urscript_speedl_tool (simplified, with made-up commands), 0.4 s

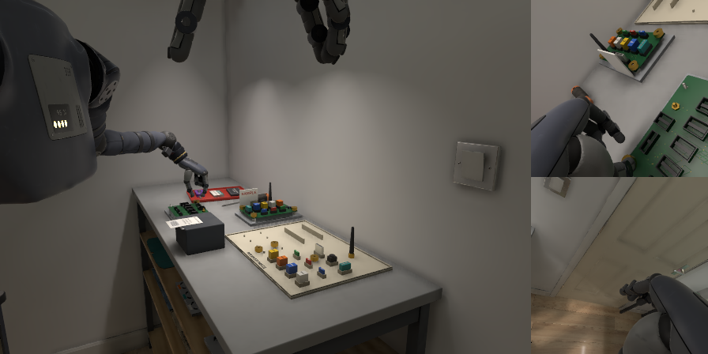R -9 -40 304, 0 100 0, 100 0 6, 96, tips 15 -12 123, 21 106 124, 4 106 125, -13 107 122, -28 104 102. L -253 346 1293, 0 100 0, -100 0 -7, 11, tips 16 -29 124, 16 -65 125, 7 -45 64, -10 -43 56, -22 -42 51. Base. Camera 414, 0 21 98, 100 0 0

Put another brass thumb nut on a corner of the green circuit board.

right: speedl(in_tool([0.000, 0.000, 0.000, 0.00, 0.00, 0.00]), a=5)
right: rq_move(0)
right: set_thumb([0.000, 0.000, 0.000])
right: set_index([0.000, 0.000, 0.000])
right: set_middle([0.000, 0.000, 0.000])
right: set_ring([0.000, 0.000, 0.000])
right: set_little([0.000, 0.000, 0.000])
left: speedl(in_tool([0.202, -0.100, -0.039, 0.00, 0.00, -0.41]), a=5)
left: rq_move(208)
left: set_thumb([-0.003, 0.001, 0.000])
left: set_index([-0.003, -0.006, 0.003])
left: set_middle([0.000, 0.000, 0.018])
left: set_ring([0.000, 0.003, 0.014])
left: set_little([0.002, 0.002, 0.007])
set_base([0.000, 0.000, 0.000])
